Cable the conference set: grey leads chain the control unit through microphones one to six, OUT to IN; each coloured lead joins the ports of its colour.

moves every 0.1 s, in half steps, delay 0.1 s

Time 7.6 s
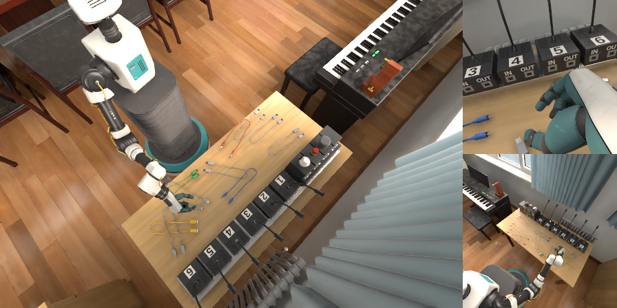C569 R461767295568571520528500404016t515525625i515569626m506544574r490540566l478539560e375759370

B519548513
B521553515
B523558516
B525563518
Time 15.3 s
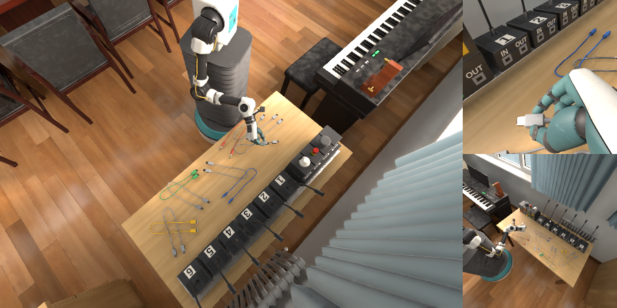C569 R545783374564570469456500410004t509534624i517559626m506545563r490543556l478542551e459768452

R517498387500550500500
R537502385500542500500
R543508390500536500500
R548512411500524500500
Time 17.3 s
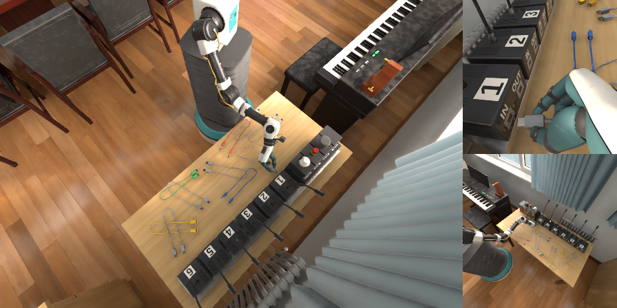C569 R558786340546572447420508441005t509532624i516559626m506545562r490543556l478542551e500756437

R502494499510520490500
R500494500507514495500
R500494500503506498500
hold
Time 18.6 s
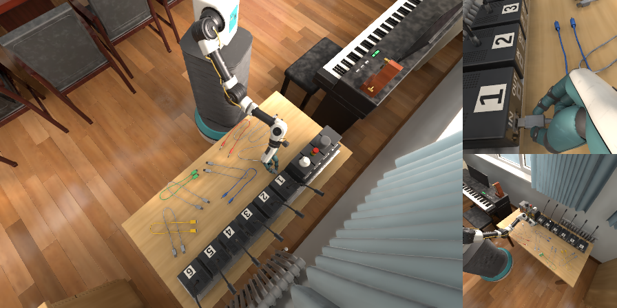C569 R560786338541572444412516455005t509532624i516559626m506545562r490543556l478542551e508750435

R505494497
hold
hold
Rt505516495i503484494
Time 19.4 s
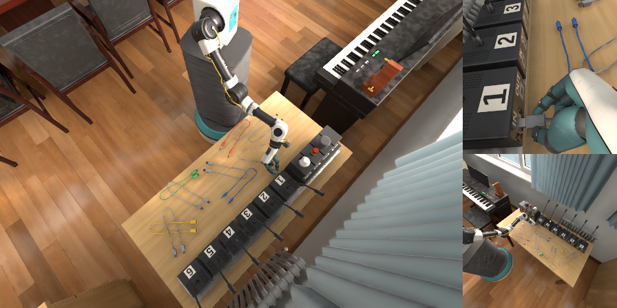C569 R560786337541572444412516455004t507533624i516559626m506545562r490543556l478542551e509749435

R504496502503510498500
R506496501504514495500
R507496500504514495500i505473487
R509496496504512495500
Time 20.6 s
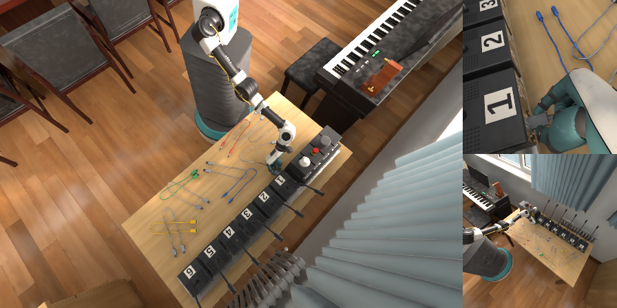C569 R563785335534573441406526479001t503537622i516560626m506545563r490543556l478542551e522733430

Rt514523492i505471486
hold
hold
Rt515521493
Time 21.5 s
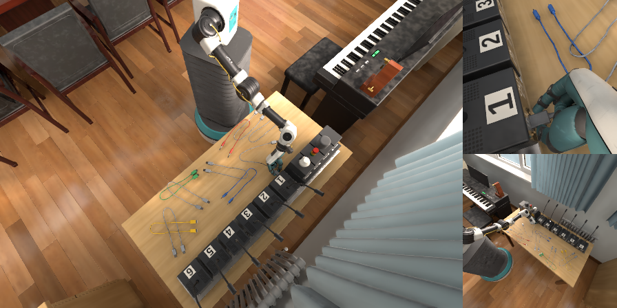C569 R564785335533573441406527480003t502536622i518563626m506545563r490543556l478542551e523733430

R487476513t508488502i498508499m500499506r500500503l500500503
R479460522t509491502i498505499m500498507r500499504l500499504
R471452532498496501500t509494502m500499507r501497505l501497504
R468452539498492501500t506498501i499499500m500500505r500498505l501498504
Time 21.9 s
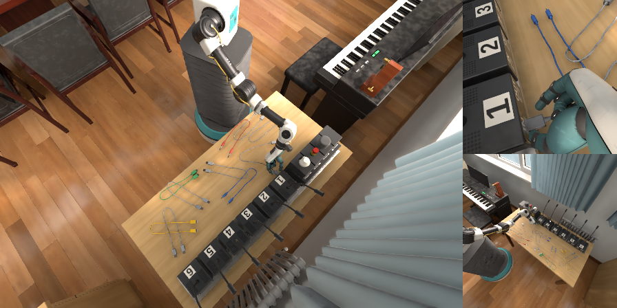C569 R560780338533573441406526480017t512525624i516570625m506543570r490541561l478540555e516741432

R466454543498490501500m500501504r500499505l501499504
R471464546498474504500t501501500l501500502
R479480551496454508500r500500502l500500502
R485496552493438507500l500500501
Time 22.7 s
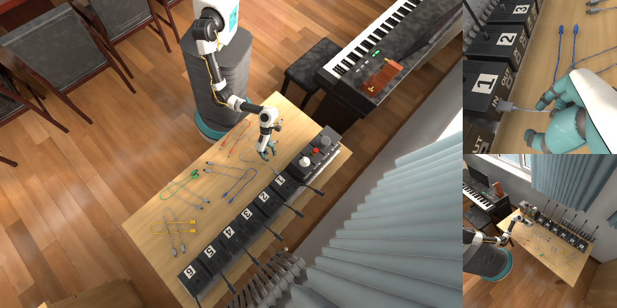C569 R554775356558573464433517428017t515525624i515569626m506544574r490540566l478539560e484762439

R496498547489434502500
R495500545489434502500
R495500545490434500500
R495504545490432500500
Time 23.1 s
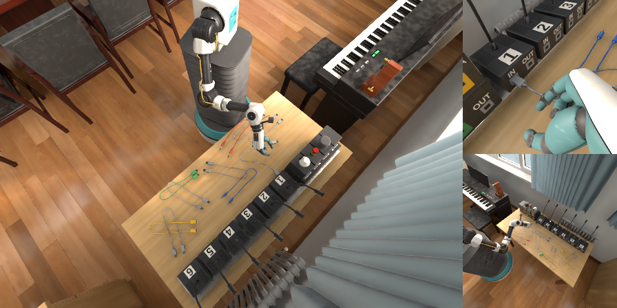C569 R554776365567573486469510405017t515525624i515569626m506544574r490540566l478539560e464762437

R496506544489432498500
R496512544489432498500
R497516541491434497500
R499522537492442496500
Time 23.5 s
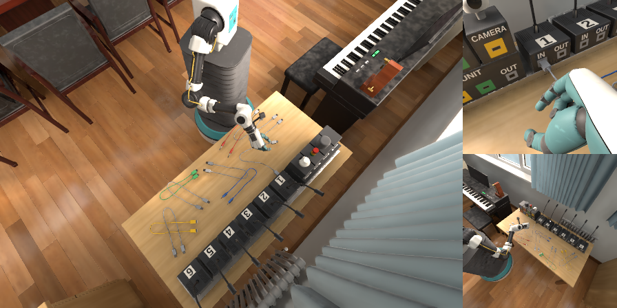C569 R553778374568572512514504401017t515525624i515569626m506544574r490540566l478539560e445753431

R499522530495452496500
R499522520498468497500
R501520512498480497500
R501516504499492498500
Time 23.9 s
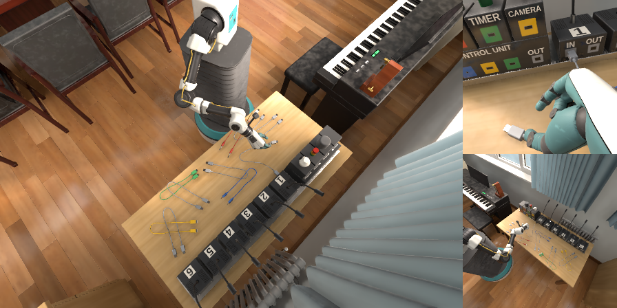C569 R553783379565571526537500407017t515525624i515569626m506544574r490540566l478539560e441749428

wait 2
R499498503
hold
R503500505500502500500
R513506508500506500500
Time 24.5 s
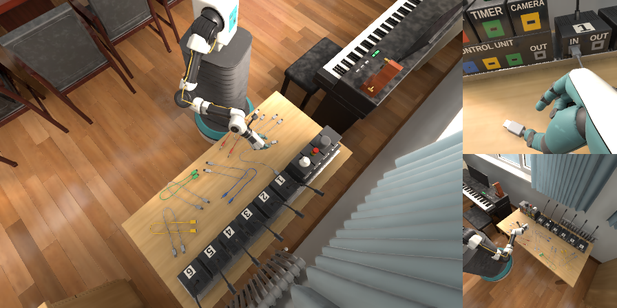C569 R553784379565571527538500408016t515525624i515569626m506544574r490540566l478539560e441750429

R525518515500514500500
R536532521500520500500
R541540525498524501500
R538542523498520501500
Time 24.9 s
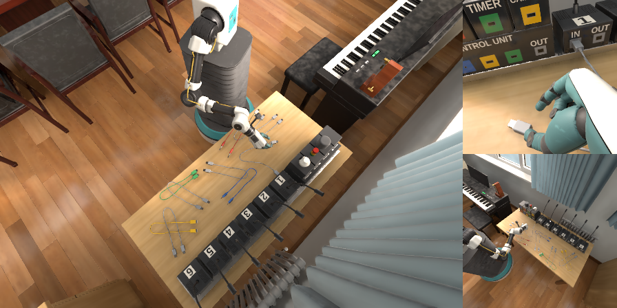C569 R558790382568571520528500404016t515525624i515569626m506544574r490540566l478539560e451761440

R526538516500514500500
R510528508
R502516503
hold
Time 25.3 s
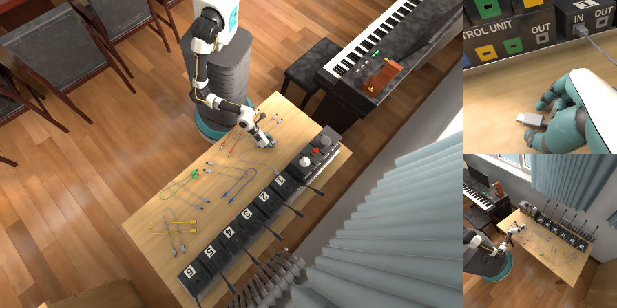C569 R562796384569571515522500402016t515525624i515569626m506544574r490540566l478539560e457766447

R499500503
hold
Rt499499500
Rt499501500i500497500
Rt499504500i500495500
Ri500494500
Rt499505500i500494500
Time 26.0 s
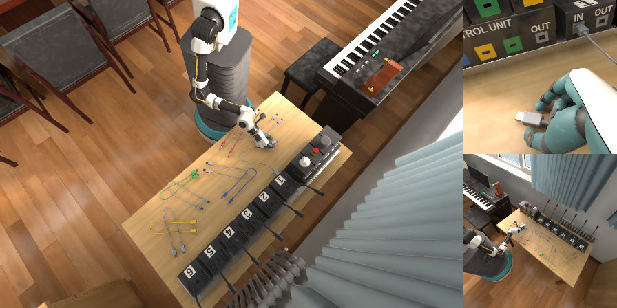C569 R562796384569571515522500402013t516527624i515566626m506544574r490540566l478539560e457766447

Rt499504500i500494500
Rt499504500i500493500
Rt499505500i501493500
Rt500503499i501495498
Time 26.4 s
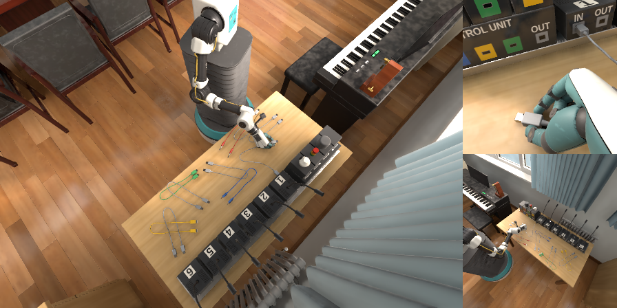C569 R562796384569571515522500402007t516530625i515561627m506544574r490540566l478539560e457766447

Rt500513496i502486495m500500498r500500498l501500498
Rt502522492i504478490m500500497r500500497
Rt502526490i505475489m500500497r500500497l501500497
R501488502m500500497r500500497
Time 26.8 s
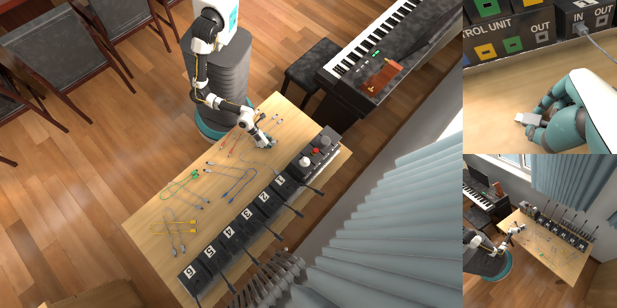C569 R562796384569571515522500402005t516532624i519559626m506544572r490540564l479539558e457766447

R500472500498502501500t502526490i503475489m500500497r500500497l501500497
R503456493498516501500t502525490i505476489m500500497r500500497
R501448484500536500500t501517494i503483493m500500497r500500497l500501498
R505454475500552500500t500512497i502488496m500500497r500501497l500500498
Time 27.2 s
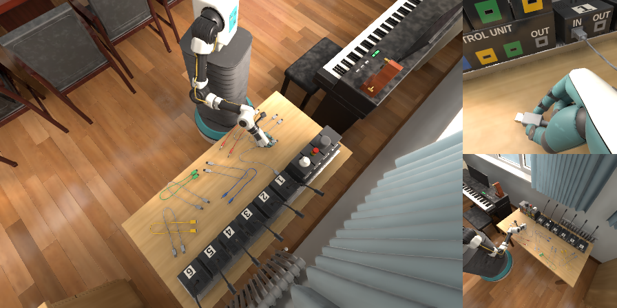C569 R562791383569571511516500401004t516532624i516559626m507544568r490540560l479539554e459766448

R506466467500560500500t500514496i502486495m500500497l500501498
R506480462500564500500t501517495i503483494m500500497r500501498l500501498
R507486461499566498500t502520493i503481493m500500497
R507488461498566501500t503522492i504478491m500501498r499501499l500501499
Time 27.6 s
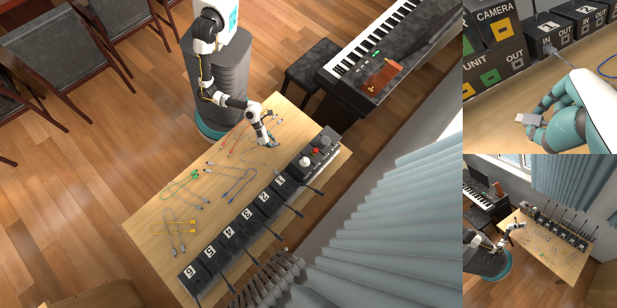C569 R562786375568571484477500403005t515532624i516559626m507544564r490541557l479540552e473769453

R507488461498564501500t503524491i505476490
R511490456500564500500t503526490i505474489r500501499l500501499
R518496451500562500500t502523491i504477490r500502499
R530502448500546500500t503525490i505475489
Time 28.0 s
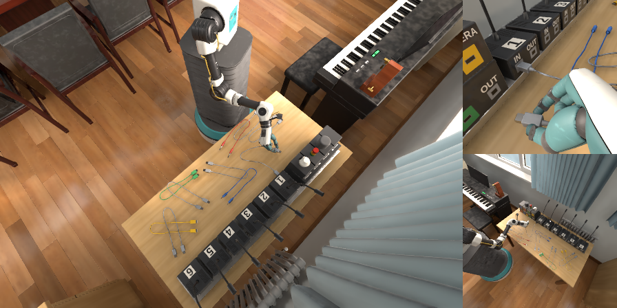C569 R564784366556571457439500421005t515532624i516559626m507545563r490542556l478542551e492766453

R540510448t502521493i502478491
R537512458t503512496i499485494
R526506470t504513496
R511498485t504516495i503483494
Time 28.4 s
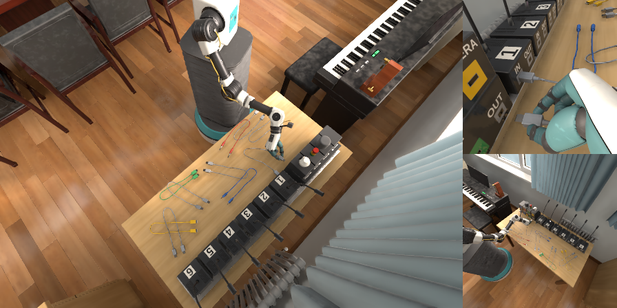C569 R570787356549571449428500431006t515532624i516559626m507545563r490543556l478542551e504760448

R505496497t502513496i502488496
R501496502
hold
Rt501512497
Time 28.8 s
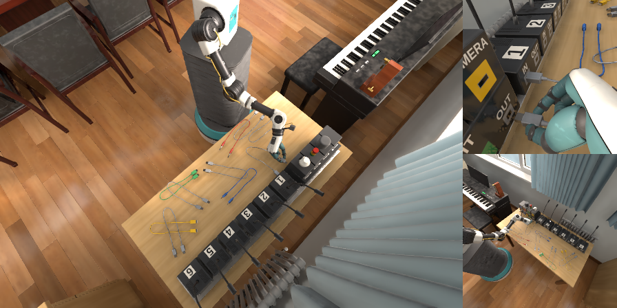C569 R572787355549571450428500430006t516532624i516559626m507545563r490543556l478542551e505759447

R498496501
R501494497498498501500
R504494495498496501500
R504494492498494501500
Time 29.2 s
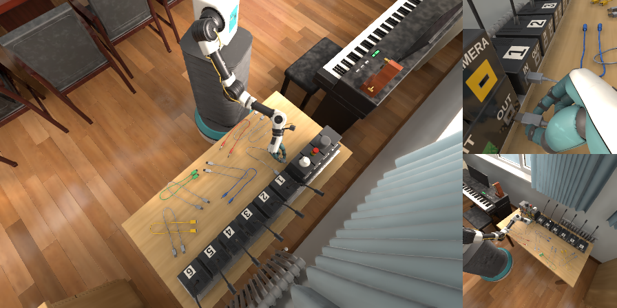C569 R572787354549571450429499430006t516531624i516559626m507545563r490543556l478542551e505759447

R506494491
R504494492
R508494494500498500500
R507494495
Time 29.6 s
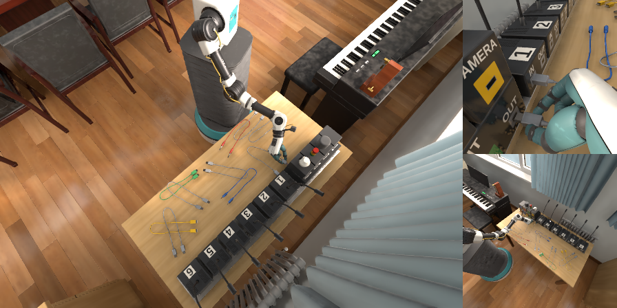C569 R573787352550571451431499428006t516531624i516559626m507545563r490543556l478542551e506758446

R507494495
Rt501513496i502487496
Rt502516495i503485494
Rt502518494i503482493
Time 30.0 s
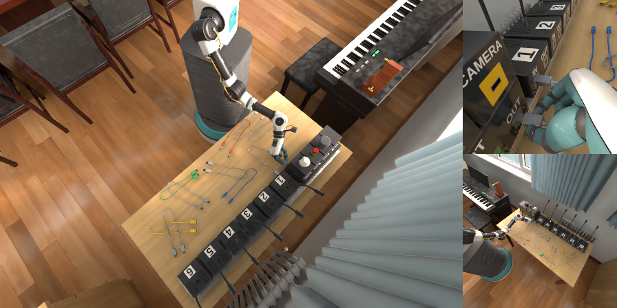C569 R574786351550571451431499428006t515532624i516559626m507545563r490543556l478542551e507757445

Rt503520493i504479492
Rt503524491i504476490
R504496502502506499500t504526490i504473488
R507496503502514496500i502472487
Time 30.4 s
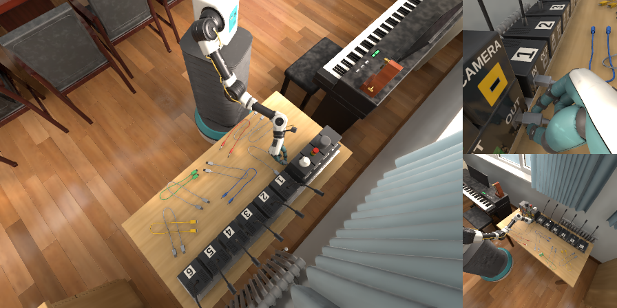C569 R574786351550572451430499428004t515533624i518560626m507545563r490543556l478542551e507757445

R509494503504518495500
R508496502504516495500t506526490
R509494496504512495500
R510496493504512495500
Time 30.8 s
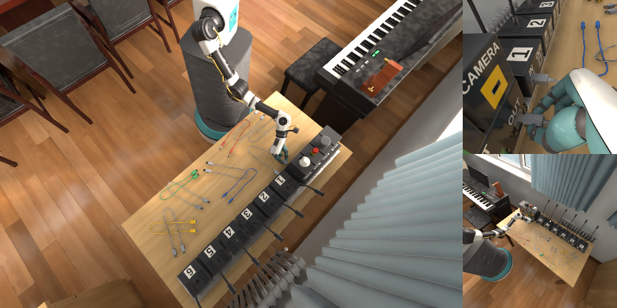C569 R575786352546572448423503436005t514533624i516559626m507545563r490543556l478542551e511754445

R513494491503514493500
R515496490504514492500
R515494490504514492500
R516494489504514492500
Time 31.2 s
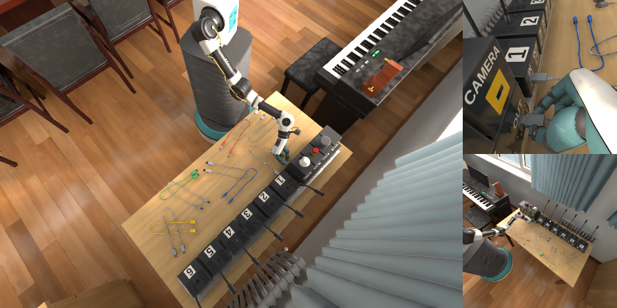C569 R576786350544571446418508443004t511533624i516559626m507545563r490543556l478542551e516750443

R516494489503512493500t511526490
R516496489501510494500t507525490
hold
hold
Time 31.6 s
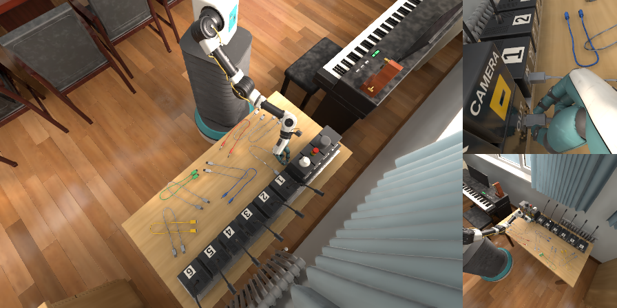C569 R576786350542571444414511450003t508535623i515560626m507545563r490543556l478542551e519747442

R512498492499500498500
hold
hold
R507496495t506515495i503481493
R503496498t502504499i501495499
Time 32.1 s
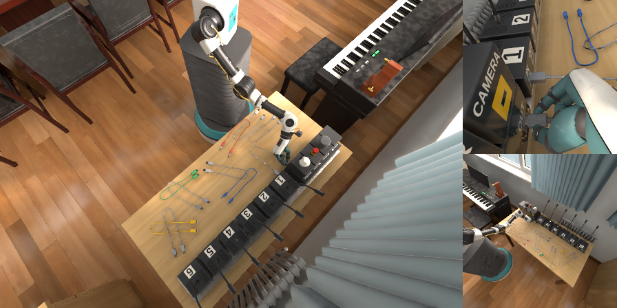C569 R576786350542571444414512450003t507535622i515561626m507545563r490543556l478542551e519747442

R502496499t500498500i500501500
R499496503498500501500t501497500i500503500
Rt502493500i500507499m500500501r500499501l500500501
Rt505491501i499508499m500498504r500498504l500499504
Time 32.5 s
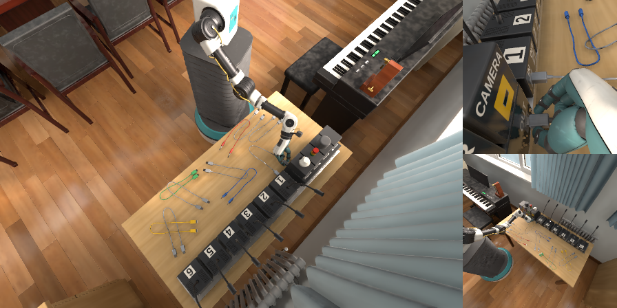C569 R577786350542571444414511450009t508531622i515564626m507545563r490543556l478542551e519748443

R495496506498494501500t506495502i500504500m500497506r500499503l501497504
R491498508496488505500m500498507r500498506l500499504
R486500512495482506500t503500501i500499500m500500506r500500504l500500502
R484500516491478508500m500501504r500500504l500500502
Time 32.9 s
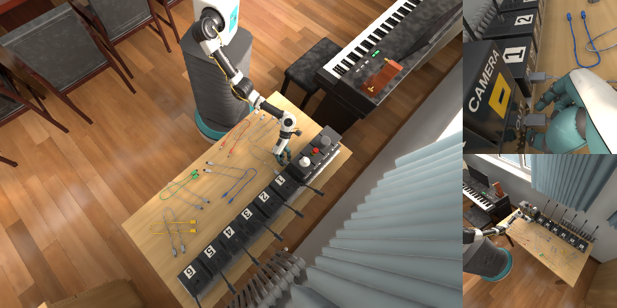C569 R575786351544571445417508444015t513526624i515569626m507542571r490541562l478540556e515751444

R483502517491476508500r500500502
R484502516491476508500t501500500i500499500m499501502r500500502l501500502
R489500512495480506500r500500502
R492500510495486503500l500500502
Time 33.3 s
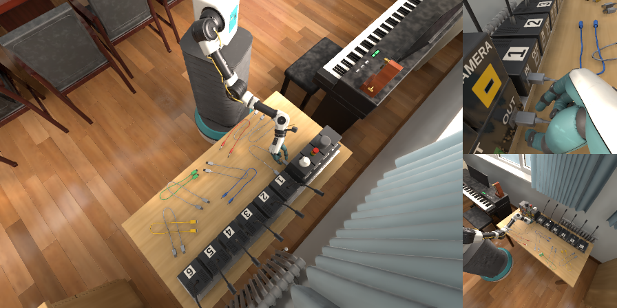C569 R573787353548571449427501432016t515525624i515568626m506543574r490541565l479540558e507758447

Rr500499501
hold
Rl501499501
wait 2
Rt500505500i500494500
hold
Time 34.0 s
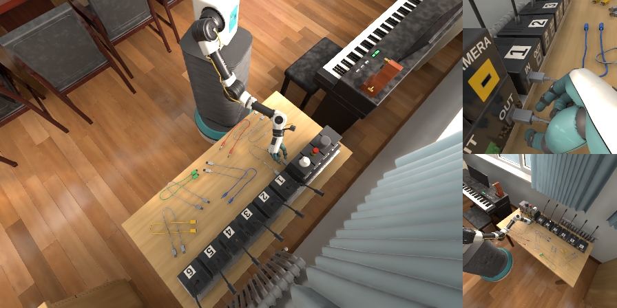C569 R572787354549571449428500430015t515526624i515568626m506544574r490540566l479539560e505759447

Rt500505500i500494500
Rt500505500i500493500
Rt500504500i500494500
Rt500505500i500498499
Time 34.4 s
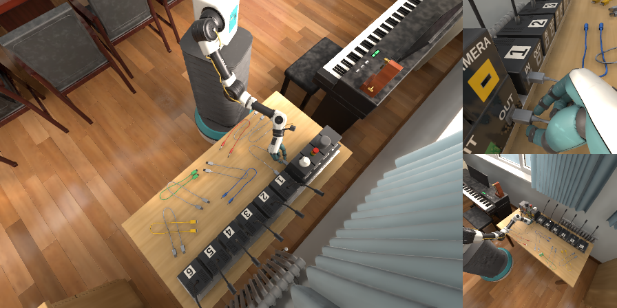C569 R572787354549571449428500430005t515532625i515560626m506544574r490540566l479539560e505759447

R499496503t500501500i500496499
Rt501506498i502491497m500500499r500500499l500501499
Rt501507497i502489497m500500497r500500497l500500498
Rt501507498l500500497
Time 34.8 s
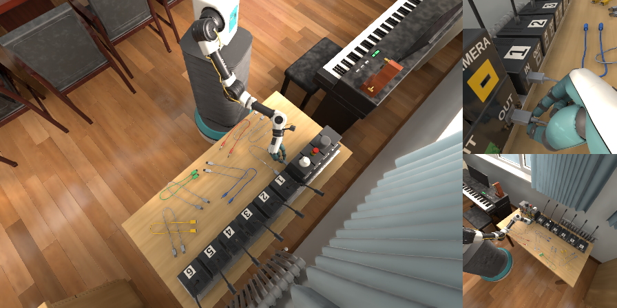C569 R572787354549571449428500430000t515535624i516557625m506544573r490540566l479539559e505759447

R503494501500502500500t501506498m500500497r500500497
R506494501500506500500t501507498i501492497m500500497r500500497l501501498
R512494499500512500500t501508498i501491497m500500497l501501498
R518494495500518500500t501509497i502490496m500500497r500501497l500501498
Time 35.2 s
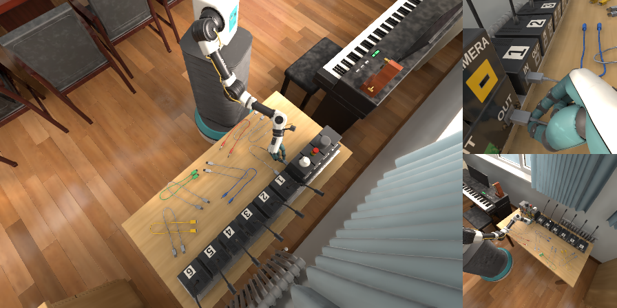C569 R572787354548571448427500432000t515536624i516554625m506544569r490540562l479540556e507758447

R522492490500522500500t502510497i502489496m500500497l500500498
R525492487499522498500t502511496i502487495m500500497r500501497l500500498
R527490486499518498500
R527492486499512498500m500500497r500501498l500501498
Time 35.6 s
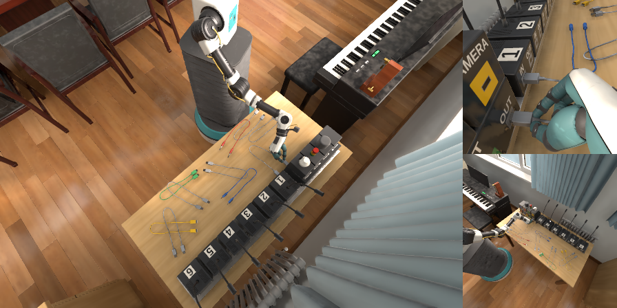C569 R573787353539572442418499443000t511539622i516556625m506544566r490541558l479540553e515752446

R524492486
R520492486
R520492486498498497500m500501499r499501499l500501499
hold
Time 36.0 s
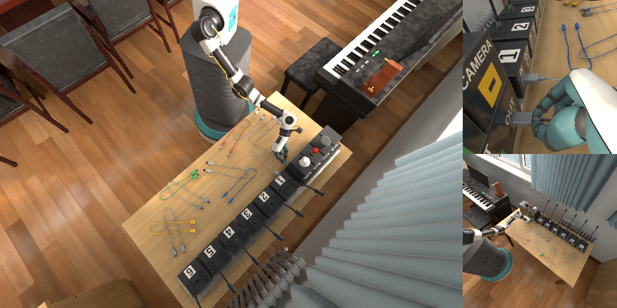C569 R574787353536572441415499447000t511540622i516556625m506544564r490542557l478541552e518749445

hold
R512494492499498498500t505508498
R502494496t505503500i502491497m500500502r500500502l500499501
R499496498500500500500t504493501i500503499m500498506r501497503l501499502
R496494501t504486502i499512500m500498509r500499505l501498507
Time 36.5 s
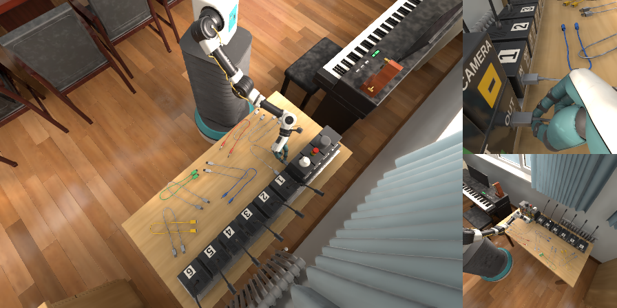C569 R574787353536572441415499447000t511539623i516556625m506545564r490542557l478541552e517750445

R493484507t504486502i499514500m500499504r500499504
R486468515t504485502i499512500m500500502
R470448530t502493500i500504500m500500502r500500502l500500502
R453436542t500499500m500500503r500500502
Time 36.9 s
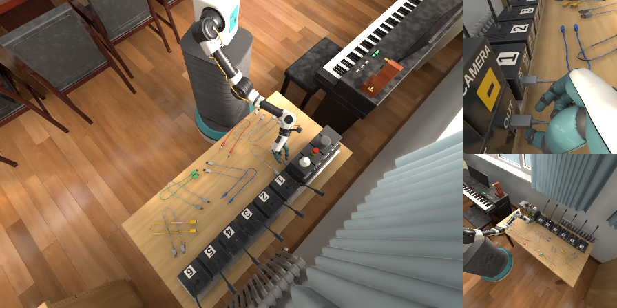C569 R572784354536572441415499447018t516523624i515570625m506543571r490541562l479539558e514754447

R428446530t500502500i500499500r500500502
R407464503t499502500m500500502r500500502
R394486476497502499500r500500502
R396494465
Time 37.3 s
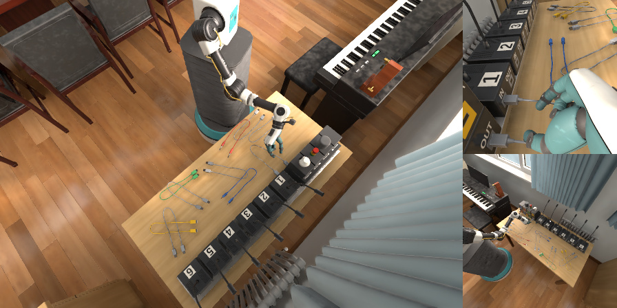C569 R558775358536572441415499447017t515524624i515570625m506543574r490540565l478539559e499761447

R412500468
R435498477500502500500
R463500489
hold
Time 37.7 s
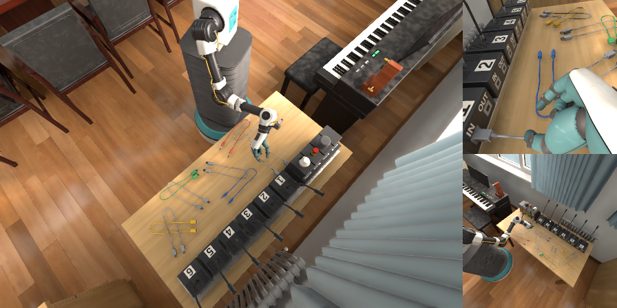C569 R542776351536571440414499448017t515524624i515570625m506543574r490540566l478540559e486763442

hold
hold
B500499500
B500495499
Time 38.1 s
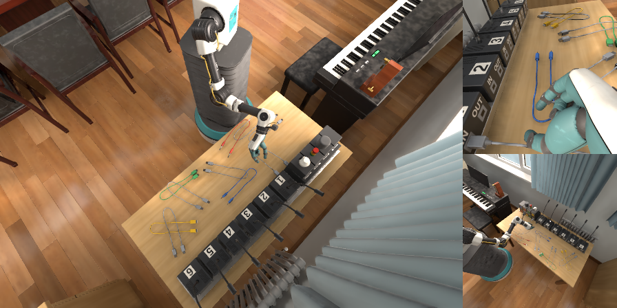C569 R542776351536571440414499449017t515524624i515570625m506543574r490540566l478540559e486763442

B499490498
B498483496
B498478495
B498473494
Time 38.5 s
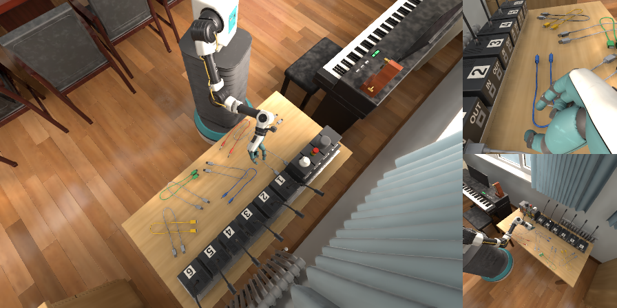C569 R538776347535571439414499449017t515524624i515570625m506543574r490540566l478540559e482763436

B497468493
B496463491
B496459490
B496455490
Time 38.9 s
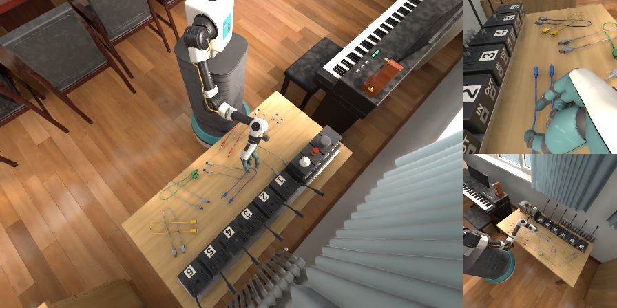C569 R527776334534571439413499451017t515524624i515570625m506543574r490540566l478540559e472763424

B496452489
B495450489
B495448488
B494446488
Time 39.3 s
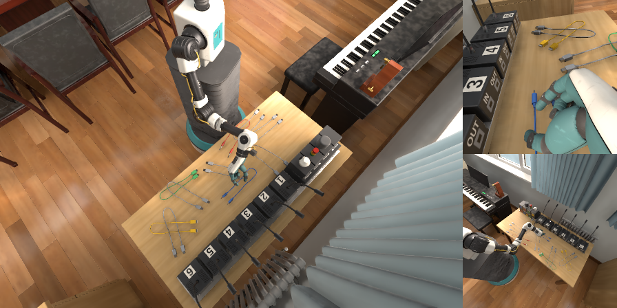C569 R510776315532572438411499454017t515524624i515570625m506543574r490540566l478540559e459763407

B494444487
R498496501 B494445487
B495445488
B495445488
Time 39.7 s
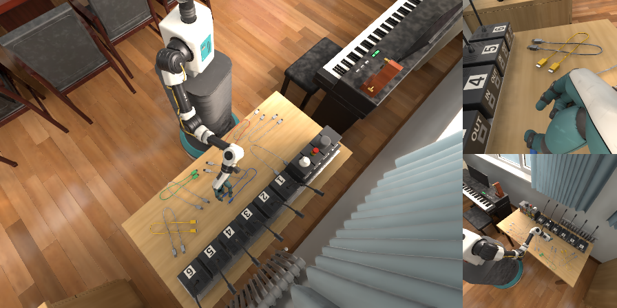C569 R490776295529571437410499457017t515524624i515570625m506543574r490540566l478540559e442763389

B495448488
B495449488
B495452489
B496455490
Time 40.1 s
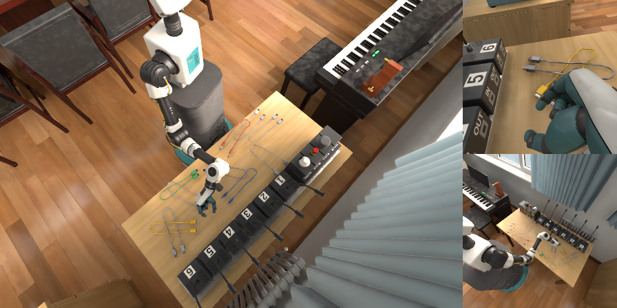C569 R471776277527571436408499460017t515524624i515570625m506543574r490540566l478540559e427763372

B496459491
B497463492
B497467492
B498472493
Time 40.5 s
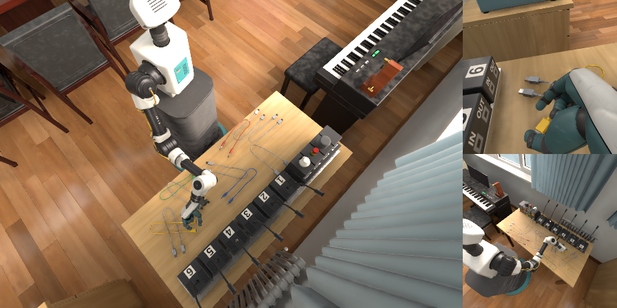C569 R456776263526571435407499463017t515524624i515570625m506543574r490540566l478540559e415763360

B498478495
B498483496
B499488497
hold
